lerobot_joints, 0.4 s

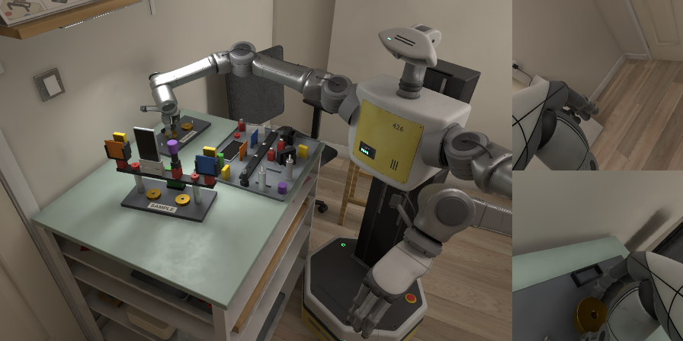R joints 67 89 -83 60 -106 90 -66, 502 -754 54, 4 0 -100, -58 -81 -2, 41, tips 14 22 134, 26 80 135, 7 79 135, -11 46 60. L joints 66 86 -48 126 72 -76 60, 604 338 233, 0 0 -100, -100 0 0, 104, tips 9 10 133, 25 -112 135, 6 -113 135, -11 -113 131. Torso joints 625. Base. Camera 1037 517 872, -49 -63 -61, -79 61 0
{"right_j1.pos": 67.0, "right_j2.pos": 88.9, "right_j3.pos": -82.8, "right_j4.pos": 60.4, "right_j5.pos": -105.9, "right_j6.pos": 89.8, "right_j7.pos": -65.9, "right_grip.pos": 40, "right_thumb_x.pos": 13.8, "right_thumb_y.pos": 21.6, "right_thumb_z.pos": 134.1, "right_index_x.pos": 25.7, "right_index_y.pos": 79.6, "right_index_z.pos": 135.3, "right_middle_x.pos": 6.8, "right_middle_y.pos": 78.5, "right_middle_z.pos": 135.1, "right_ring_x.pos": -10.8, "right_ring_y.pos": 46.2, "right_ring_z.pos": 60.1, "left_j1.pos": 65.6, "left_j2.pos": 86.0, "left_j3.pos": -48.2, "left_j4.pos": 126.5, "left_j5.pos": 72.4, "left_j6.pos": -76.2, "left_j7.pos": 59.8, "left_grip.pos": 100, "left_thumb_x.pos": 8.8, "left_thumb_y.pos": 9.9, "left_thumb_z.pos": 133.1, "left_index_x.pos": 24.9, "left_index_y.pos": -112.4, "left_index_z.pos": 134.9, "left_middle_x.pos": 6.5, "left_middle_y.pos": -112.6, "left_middle_z.pos": 135.3, "left_ring_x.pos": -11.3, "left_ring_y.pos": -113.2, "left_ring_z.pos": 131.3, "t1.pos": 625.1, "forward.pos": 0.0, "left.pos": 0.0, "turn_left.pos": 0.0}

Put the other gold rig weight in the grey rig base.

{"right_j1.pos": 66.3, "right_j2.pos": 88.7, "right_j3.pos": -82.9, "right_j4.pos": 60.5, "right_j5.pos": -105.8, "right_j6.pos": 89.2, "right_j7.pos": -65.4, "right_grip.pos": 26, "right_thumb_x.pos": 14.8, "right_thumb_y.pos": 52.6, "right_thumb_z.pos": 125.1, "right_index_x.pos": 23.7, "right_index_y.pos": 64.0, "right_index_z.pos": 131.5, "right_middle_x.pos": 6.8, "right_middle_y.pos": 63.5, "right_middle_z.pos": 131.1, "right_ring_x.pos": -10.7, "right_ring_y.pos": 46.3, "right_ring_z.pos": 60.0, "left_j1.pos": 65.6, "left_j2.pos": 86.0, "left_j3.pos": -48.2, "left_j4.pos": 126.5, "left_j5.pos": 72.4, "left_j6.pos": -76.1, "left_j7.pos": 59.8, "left_grip.pos": 100, "left_thumb_x.pos": 8.8, "left_thumb_y.pos": 9.9, "left_thumb_z.pos": 133.1, "left_index_x.pos": 24.9, "left_index_y.pos": -112.4, "left_index_z.pos": 134.9, "left_middle_x.pos": 6.5, "left_middle_y.pos": -112.6, "left_middle_z.pos": 135.3, "left_ring_x.pos": -11.3, "left_ring_y.pos": -113.2, "left_ring_z.pos": 131.3, "t1.pos": 625.2, "forward.pos": 0.1, "left.pos": -0.1, "turn_left.pos": 0.0}
